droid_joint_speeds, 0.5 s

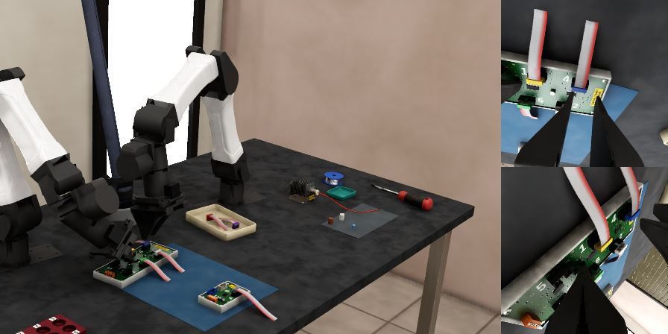R joints 18 -23 159 10 54 21, 227 -128 25, 26 70 -67, -24 71 66, 0. L joints 69 23 92 64 102 85, 185 -50 51, 20 5 -98, -27 96 0, 25. Camera 1462 -980 779, -68 65 -34, 67 74 7

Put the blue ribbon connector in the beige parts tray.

[0.00, 0.00, 0.00, 0.00, 0.00, 0.00, 1.00, 0.01, 0.07, -0.04, -0.02, 0.00, 0.02, 0.72]
